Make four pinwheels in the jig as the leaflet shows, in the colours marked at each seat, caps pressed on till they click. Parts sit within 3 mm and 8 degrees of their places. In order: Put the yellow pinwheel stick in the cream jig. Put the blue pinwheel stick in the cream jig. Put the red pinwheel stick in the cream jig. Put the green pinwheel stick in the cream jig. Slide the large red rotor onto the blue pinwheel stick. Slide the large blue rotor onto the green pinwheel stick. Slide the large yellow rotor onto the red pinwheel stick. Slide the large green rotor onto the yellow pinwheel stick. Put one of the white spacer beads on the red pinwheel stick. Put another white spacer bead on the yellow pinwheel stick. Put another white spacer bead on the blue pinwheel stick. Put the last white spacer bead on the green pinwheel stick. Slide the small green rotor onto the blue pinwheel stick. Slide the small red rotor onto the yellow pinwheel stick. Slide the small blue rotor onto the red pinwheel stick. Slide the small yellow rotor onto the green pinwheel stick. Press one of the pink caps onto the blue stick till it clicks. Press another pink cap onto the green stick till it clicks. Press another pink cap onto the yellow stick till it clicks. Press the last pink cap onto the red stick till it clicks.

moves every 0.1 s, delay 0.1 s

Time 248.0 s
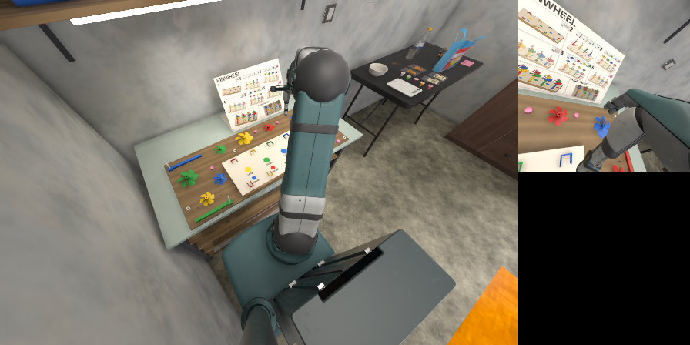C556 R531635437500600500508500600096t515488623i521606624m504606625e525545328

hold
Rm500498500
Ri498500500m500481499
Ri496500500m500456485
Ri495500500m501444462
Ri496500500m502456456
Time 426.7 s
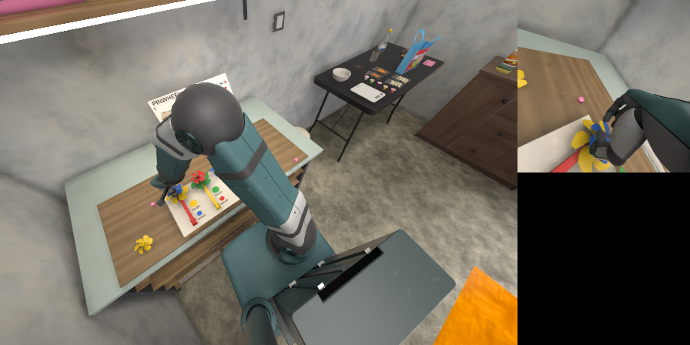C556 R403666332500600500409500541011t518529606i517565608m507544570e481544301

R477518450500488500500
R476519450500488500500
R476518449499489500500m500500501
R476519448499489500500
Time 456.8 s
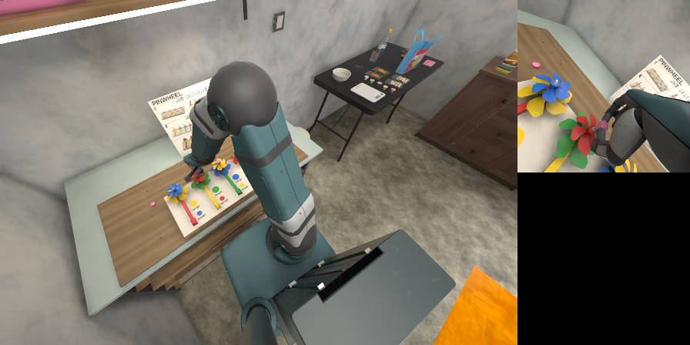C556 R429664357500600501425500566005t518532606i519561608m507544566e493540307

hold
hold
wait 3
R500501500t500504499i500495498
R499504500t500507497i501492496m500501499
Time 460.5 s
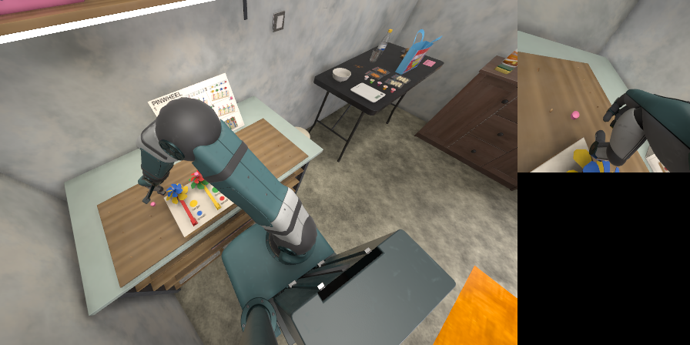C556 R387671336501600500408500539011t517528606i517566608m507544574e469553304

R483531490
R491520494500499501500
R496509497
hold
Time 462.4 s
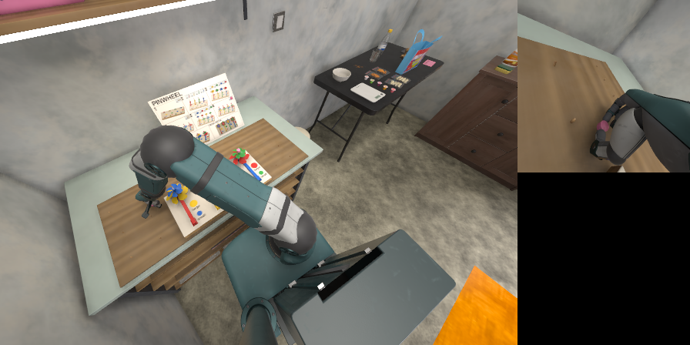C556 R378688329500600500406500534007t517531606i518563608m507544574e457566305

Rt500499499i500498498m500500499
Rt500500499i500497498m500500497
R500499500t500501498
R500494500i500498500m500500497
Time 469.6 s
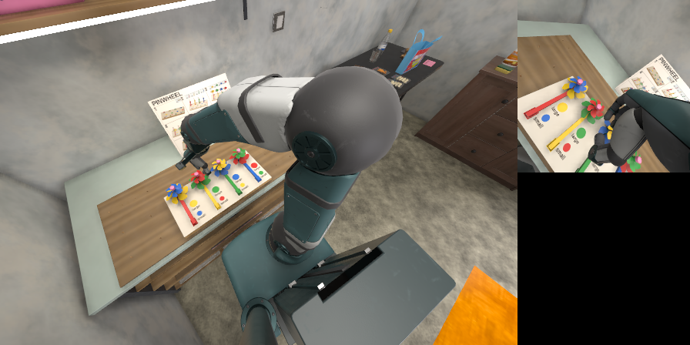C556 R447635340520597483426526562017t517524606i517569608m506544574e518531285

done
